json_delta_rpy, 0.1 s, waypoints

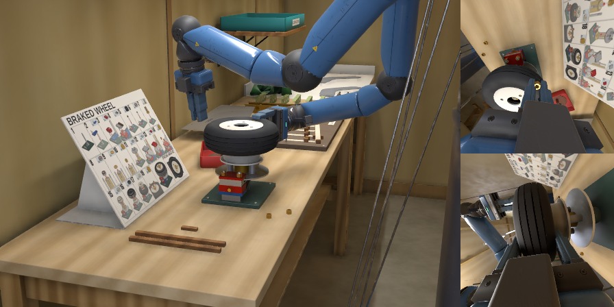R 444 -119 167, 43 90 -1, 0 0 -100, 68. L 577 19 234, -8 -15 -98, 88 -48 0, 12. Camera 179 1456 556, 21 -94 -28, -98 -21 -1

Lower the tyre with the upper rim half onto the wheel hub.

{"right": {"position": {"x": -2.6, "y": 0.6, "z": 4.2}, "rotation": {"roll": 1.3, "pitch": -0.8, "yaw": 0.0}, "grip": 0.61}, "left": {"position": {"x": -65.7, "y": -34.4, "z": 1.3}, "rotation": {"roll": -5.5, "pitch": 3.2, "yaw": 41.9}, "grip": 0.00}}
